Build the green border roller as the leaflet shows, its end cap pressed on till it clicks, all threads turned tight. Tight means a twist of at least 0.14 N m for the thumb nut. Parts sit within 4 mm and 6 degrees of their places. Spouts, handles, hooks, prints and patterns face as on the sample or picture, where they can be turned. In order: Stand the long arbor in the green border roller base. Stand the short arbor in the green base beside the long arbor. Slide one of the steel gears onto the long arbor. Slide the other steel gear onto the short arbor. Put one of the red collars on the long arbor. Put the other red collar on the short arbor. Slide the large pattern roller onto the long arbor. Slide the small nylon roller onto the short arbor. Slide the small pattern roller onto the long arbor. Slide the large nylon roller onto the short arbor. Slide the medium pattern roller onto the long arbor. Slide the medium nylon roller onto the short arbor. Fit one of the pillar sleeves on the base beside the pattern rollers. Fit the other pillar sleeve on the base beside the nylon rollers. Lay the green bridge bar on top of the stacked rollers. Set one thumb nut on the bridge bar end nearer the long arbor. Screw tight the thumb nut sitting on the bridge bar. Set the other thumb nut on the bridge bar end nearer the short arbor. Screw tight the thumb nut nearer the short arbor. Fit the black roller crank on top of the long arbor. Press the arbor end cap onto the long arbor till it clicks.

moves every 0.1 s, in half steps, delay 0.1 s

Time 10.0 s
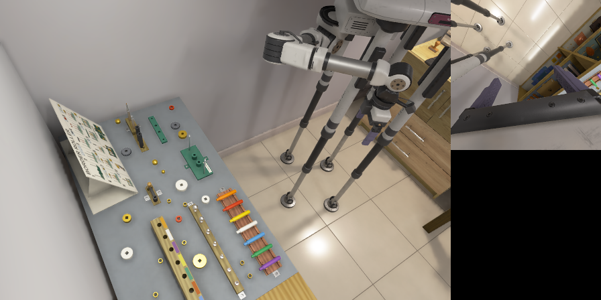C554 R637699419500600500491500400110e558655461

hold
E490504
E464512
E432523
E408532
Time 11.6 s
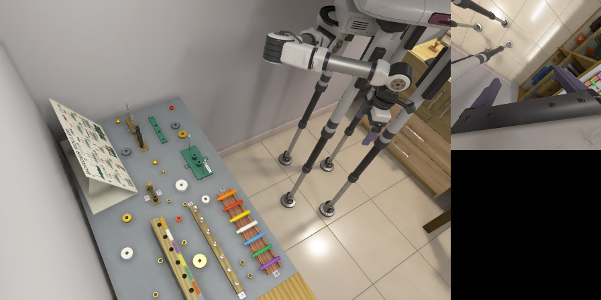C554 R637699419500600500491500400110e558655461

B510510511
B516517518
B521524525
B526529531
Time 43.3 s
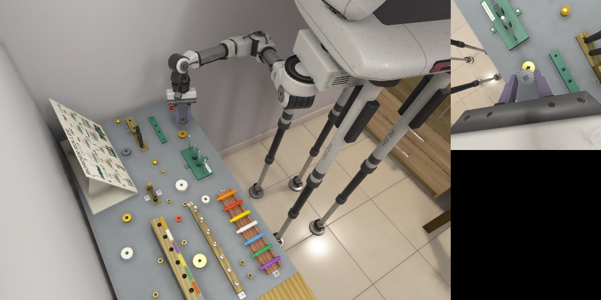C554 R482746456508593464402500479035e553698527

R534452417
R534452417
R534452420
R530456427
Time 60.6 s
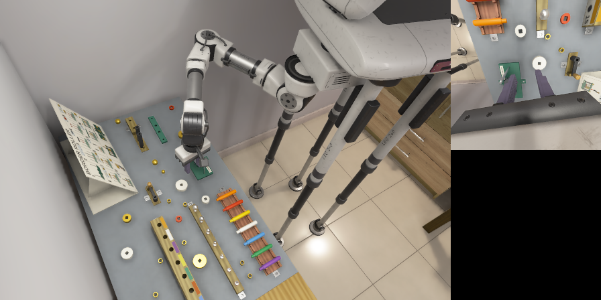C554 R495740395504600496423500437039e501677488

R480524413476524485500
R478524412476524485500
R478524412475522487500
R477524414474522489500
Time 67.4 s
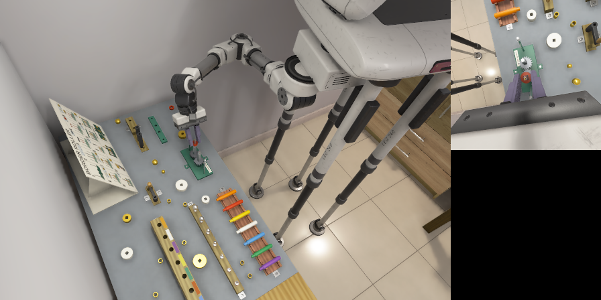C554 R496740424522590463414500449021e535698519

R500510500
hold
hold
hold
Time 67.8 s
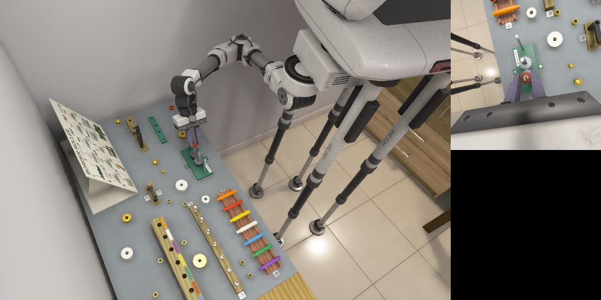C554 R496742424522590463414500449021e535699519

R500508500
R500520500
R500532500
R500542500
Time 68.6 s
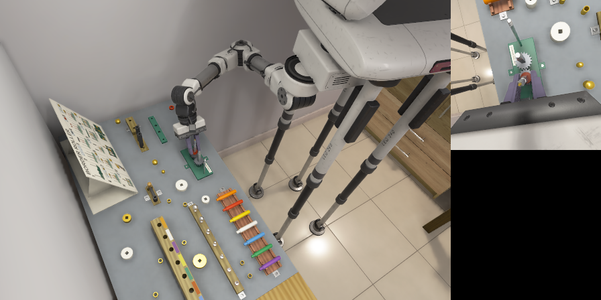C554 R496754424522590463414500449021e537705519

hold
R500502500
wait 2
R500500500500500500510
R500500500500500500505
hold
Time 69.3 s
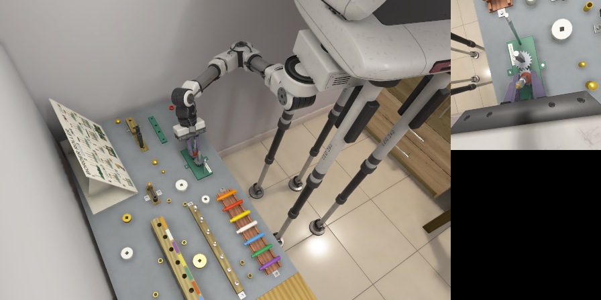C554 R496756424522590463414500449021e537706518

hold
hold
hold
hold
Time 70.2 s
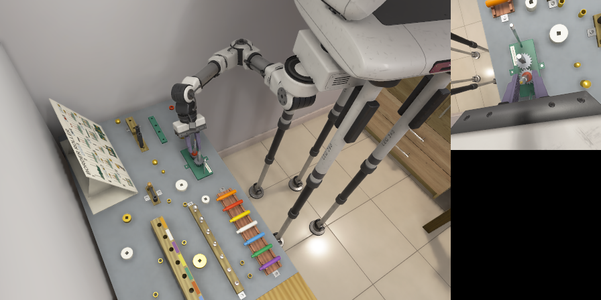C554 R496749424522590463414500449026e536704519

R485424536510500503500
R470452566514498508500
R461490588519498511500
R458520596521498512500
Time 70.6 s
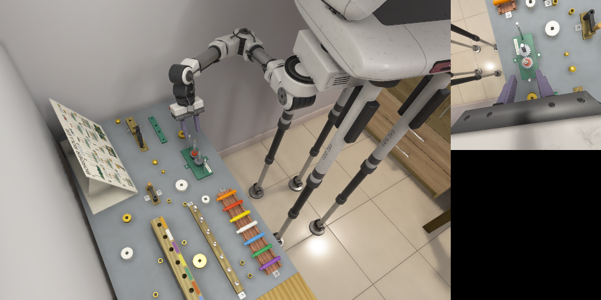C554 R490736437517595472414500448039e538691522

R456534600522498513500
R456534600522496513500
R456534600522496513500
R456534600522498513500e521496508
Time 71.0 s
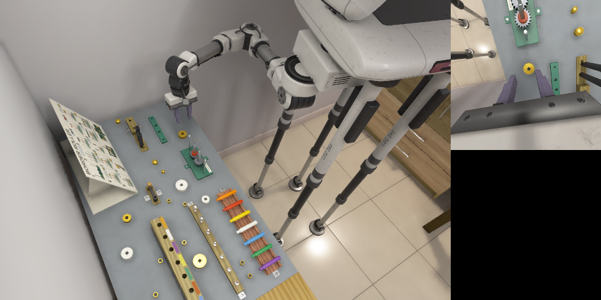C554 R481742456509599486416500446039e543689524

R457532598522498513500
R455532597524498515500
R455532597523498516500
R459530595519496514500
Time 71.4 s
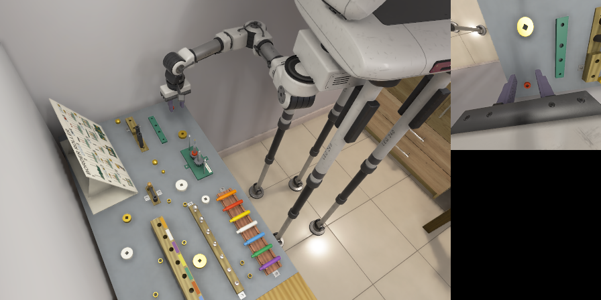C554 R472749477499600503416501445039e547687526

R466524575517498510500
R476520551512498507500
R487518525507498504500
R495514509502500504500
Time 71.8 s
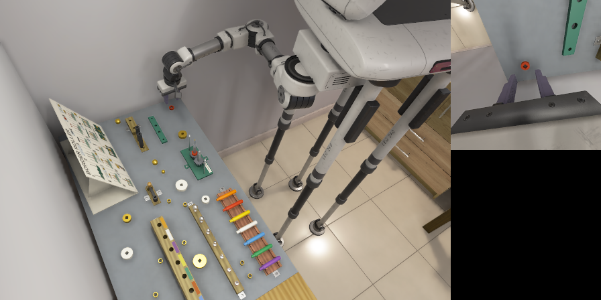C554 R465754492492599513417501444039e549687527

R499510502
R501506498
hold
R500500500
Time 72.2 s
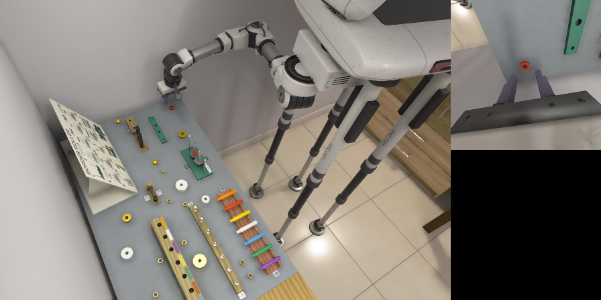C554 R465756492491599514417500444039e550688527

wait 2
R500518500e497514498
R500534500e501528498
R500538500e499524497
R500534500
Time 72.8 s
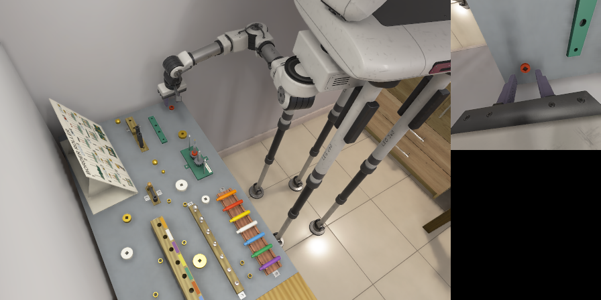C554 R465760492491599514417500444039e550691527

R500526500
R500516500500500500461
R500508500
R500504500
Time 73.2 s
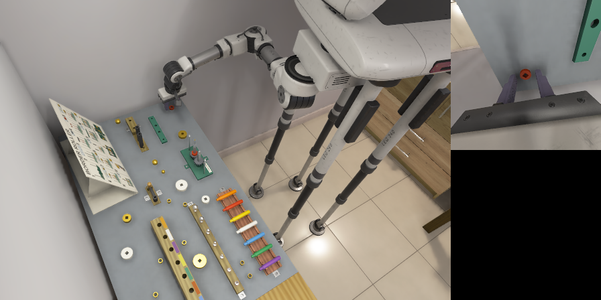C554 R465766492491599514417500444039e549693526

hold
hold
hold
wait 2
R500480500
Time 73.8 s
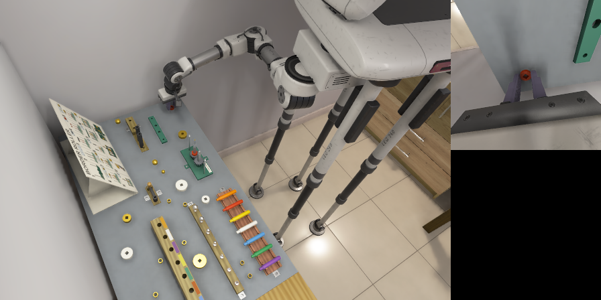C554 R465766492491599514417500444022e549693526

R501454498
R505426491500502500500
R511412478500508500500
R523422451500516500500e491466499
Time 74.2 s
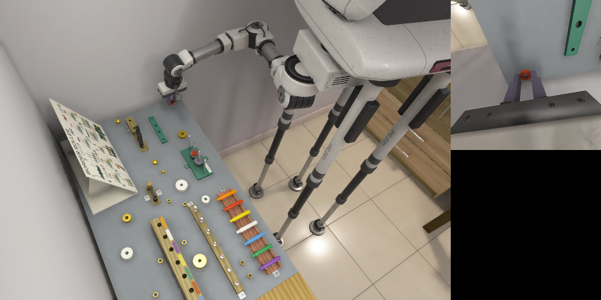C554 R466754491490599514417500445022e550688527

R534442425500520500500e480478495
R539460412499524497500e470488491
R543470407498528499500e462490486
R545476403500528500500
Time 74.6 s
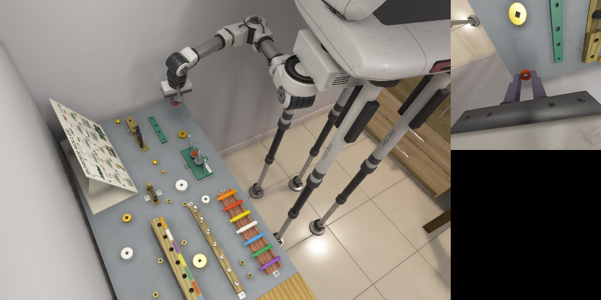C554 R473742475494599515409500459022e546682526

R543474402500528500500
R544476405498528499500
R544476405498528499500e444458469
R544474405500528500500e439446461
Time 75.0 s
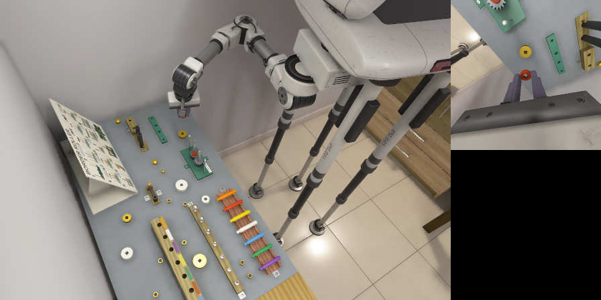C554 R484736451497599517402500482022e532677519

R545474403500528500500e435464453
R545474403498528499500e432484447
R544476405498528499500e431484440
R543492407498526499500e433486436
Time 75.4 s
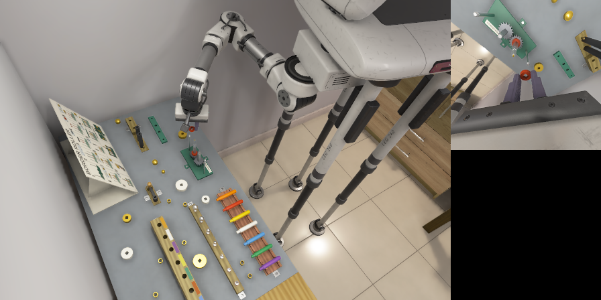C554 R493731433500599517400500500022e521672511

R538510413498524499500e438500437
R525528443500516500500
R511542474500508500500
R502536492
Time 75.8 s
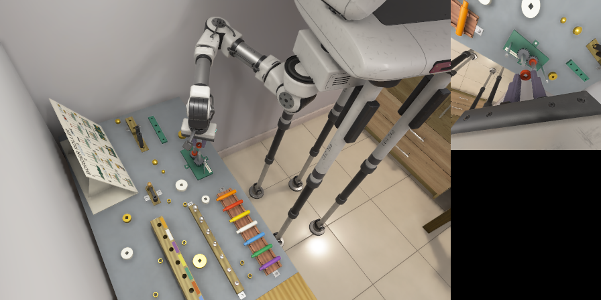C554 R500734418503598517401500515022e508671498

R501522498
R500510500
R500506500
hold
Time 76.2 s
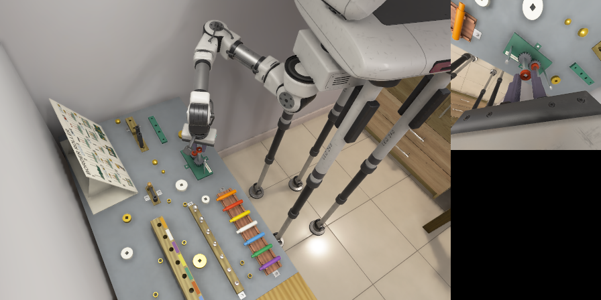C554 R500739417503599517401501515022e507673497

hold
hold
R499506502
R499510502
R500512500
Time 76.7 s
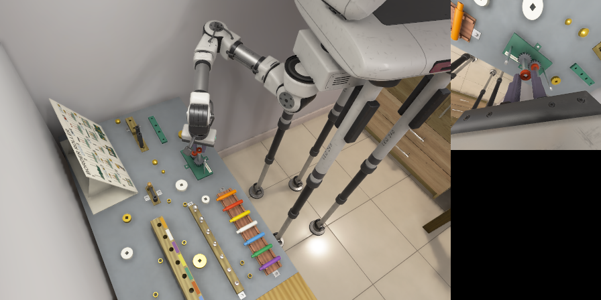C554 R500740418503599517401500515022e507674497

R500514500
R500518500
R500522500
R502530501
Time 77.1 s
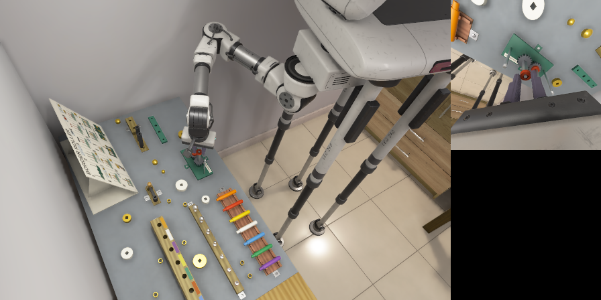C554 R500743418503599517401501515022e507675497

R502538501
R501546498
R501548498
R500536500
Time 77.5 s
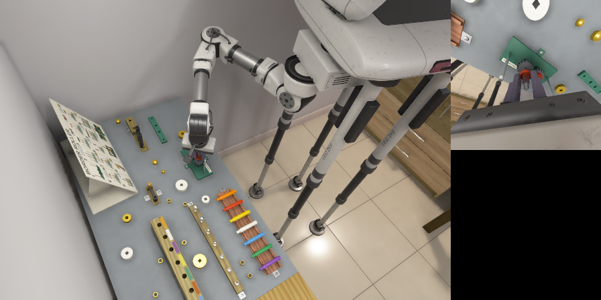C554 R500752417503599517401501515022e506679497

R500522500
hold
R500504500
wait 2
R500502500500500500510
R500498500500500500505
hold
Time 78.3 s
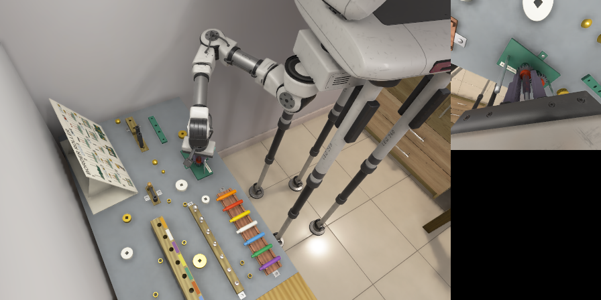C554 R500756417503599517401500515022e506682496

hold
hold
hold
hold
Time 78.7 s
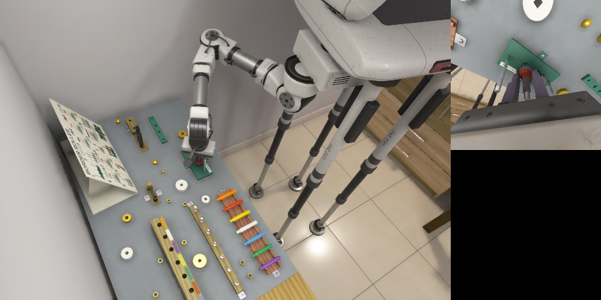C554 R500756417503599517401500515027e506682496

hold
R500480500
R500456500
R500428500e506470506
R501412494498502499500
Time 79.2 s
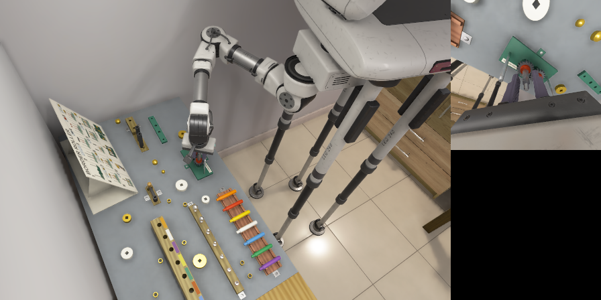C554 R500749417503599517401500515027e506679497

R503420464493510500500
R505442433489518503534
R507480408485522502500
R507510396481526505500
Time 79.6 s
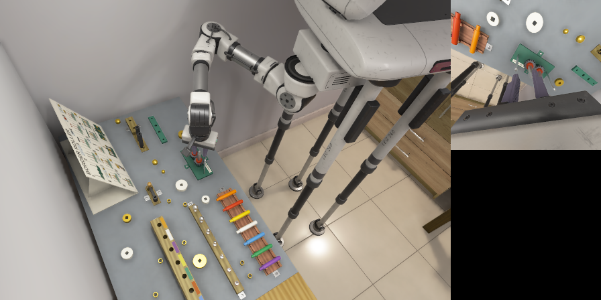C554 R501734408503599510403500524027e504673493

R509524393481528507500
R509526393481526507500
R507526392481526507500
R506524394480528509500e469530423
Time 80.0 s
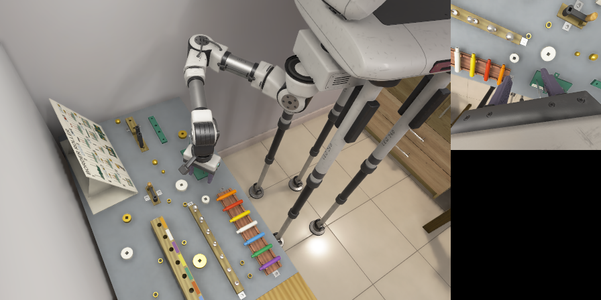C554 R503739384499600497410501543061e496676479

R506524394482528510500
R506524394481526512500
R504524393483526513500
R503524394485528514500
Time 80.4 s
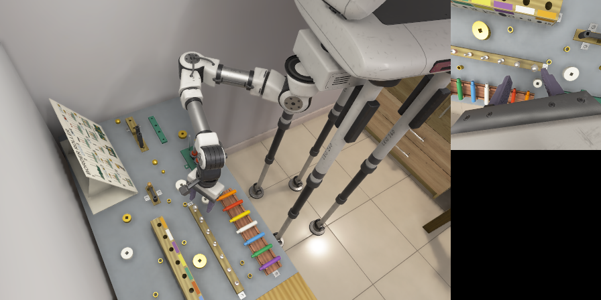C554 R504744361490598485420501560061e489682461

R505524395485528514500
R504524397485526514500
R503522399486526515500
R502522403488526516500
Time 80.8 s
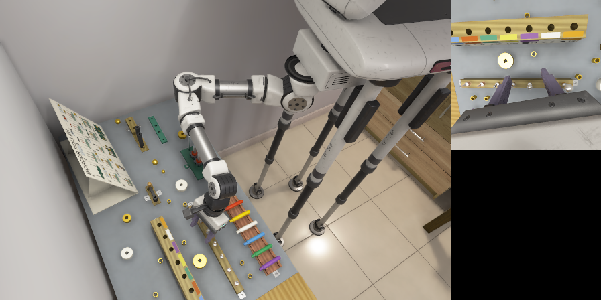C554 R505749339476595478434501575061e487685439

R503520425490520513500
R501516449492514509500
R499514474
R499514490
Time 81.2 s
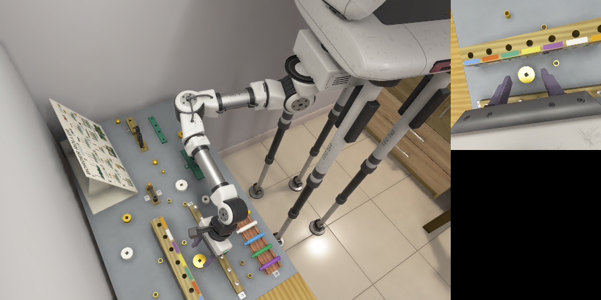C554 R506754324466591477445501584061e490689420

R498510499
R500506500
hold
hold
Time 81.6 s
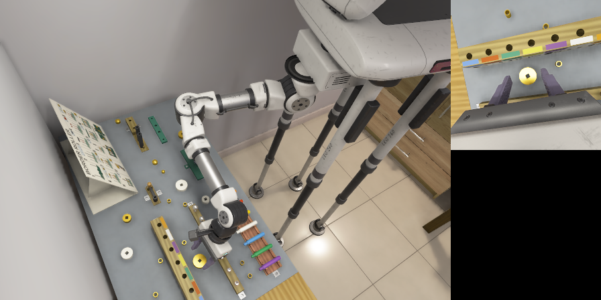C554 R506755324466591476445501584061e490690420

hold
R500518500
R500536500
R499542502
R499536502
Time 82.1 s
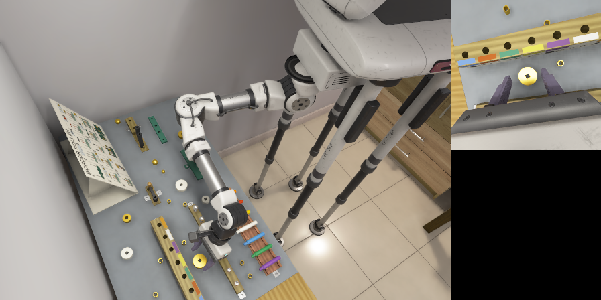C554 R506759324466591476445501583061e490692420

R500526500
R500516500500500500460
R500508500500500500460
R500504500500500500460
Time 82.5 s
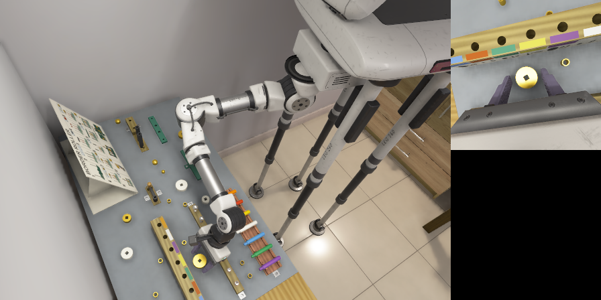C554 R506765324466591476445501584061e491695419

R500502500
hold
R500500500500500500460
R500500500500500500490
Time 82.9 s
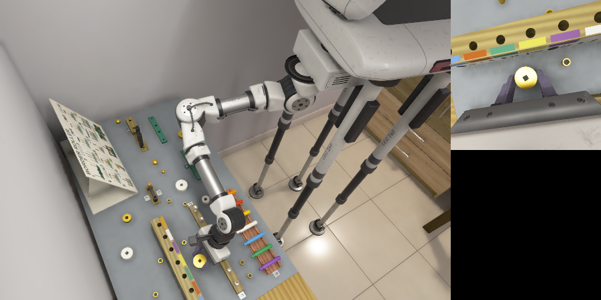C554 R506766324466591476445501584044e491695419

R500500500500500500490
R500500500500500500490
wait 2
R501478503
R499454509500498500500
R497432528499490502500
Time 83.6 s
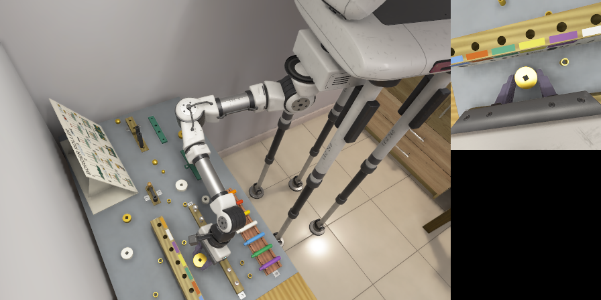C554 R506763324466591476445501583044e491695420

R494424552499482502500
R490436578500474500500
R490456594500468500500
R488468600500466500500
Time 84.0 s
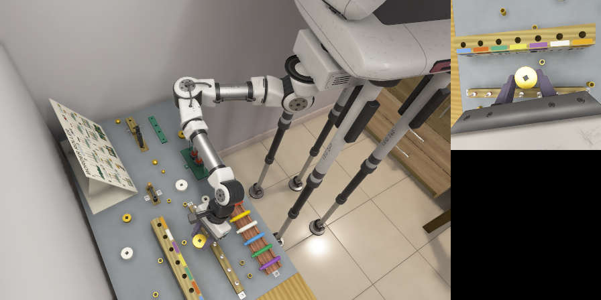C554 R504749337469591471433501574044e488686434

R487470602500466500500
R489470603500464500500
R489468603502464501500
R489468603502466501500
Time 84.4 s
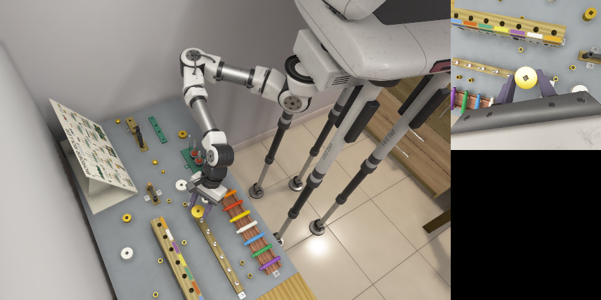C554 R501742362479590463414501551044e493679471

R489470603500466500500
R489470603500464500500
R491470604501464498500
R491468604501466498500
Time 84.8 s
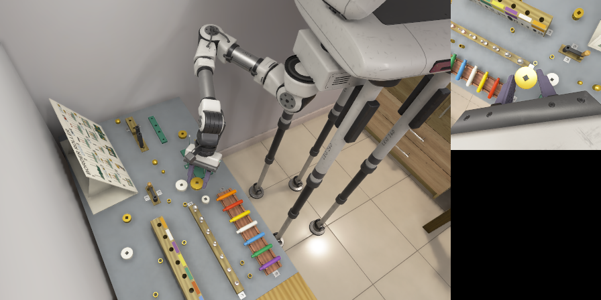C554 R499736382488590459404500530044e504675493

R489468603500466500500e592510591
R489470603500466500500
R489470603500464500500
R489470603500464500500
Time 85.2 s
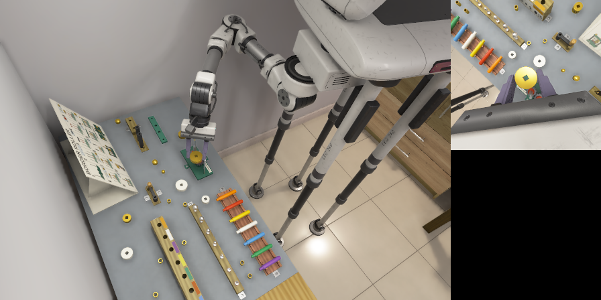C554 R497729404499590457400501504044e524676514

R489476599500468500500
R492498575501476498500
R495520546501484498500
R496526521
